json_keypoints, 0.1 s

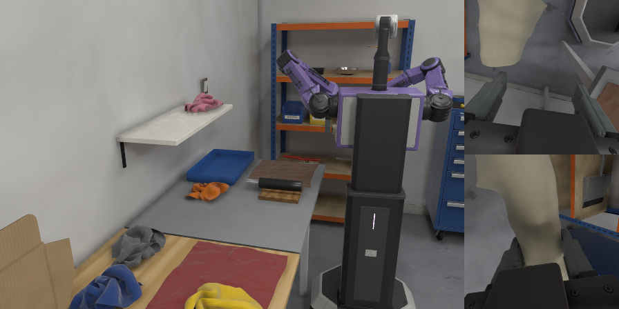R 485 23 134, 50 1 -87, 87 0 50, 52. L 430 206 151, 0 0 -100, -100 -1 0, 94. Base. Camera -1760 215 732, 92 23 -32, 23 -97 -3
{"right": {"points": [425.3, 22.5, 238.2, 453.9, 23.2, 116.2, 516.3, 23.3, 152.2]}, "left": {"points": [430.4, 205.4, 271.3, 373.3, 205.2, 151.4, 487.1, 206.4, 151.2]}, "base": [0.0, 0.0, 0.000]}

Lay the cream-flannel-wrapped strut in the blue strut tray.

{"right": {"points": [423.4, 22.6, 240.5, 456.9, 23.3, 121.0, 511.3, 23.3, 153.0]}, "left": {"points": [429.2, 205.3, 271.9, 372.2, 205.1, 151.9, 486.0, 206.2, 151.9]}, "base": [0.0, 0.0, 0.018]}
